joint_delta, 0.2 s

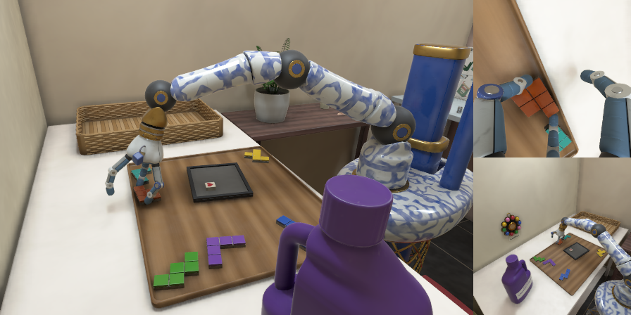R joints 39 58 15 50 -6 55 40, 670 -350 35, 34 -5 -94, 30 -94 16, 93, tips 0 -44 147, 51 29 147, -51 33 146. Torso joints 499. Camera 962 347 471, -61 -67 -42, -75 67 2

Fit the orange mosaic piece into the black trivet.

R499493500486502521500485t500510498i500500500m509490500
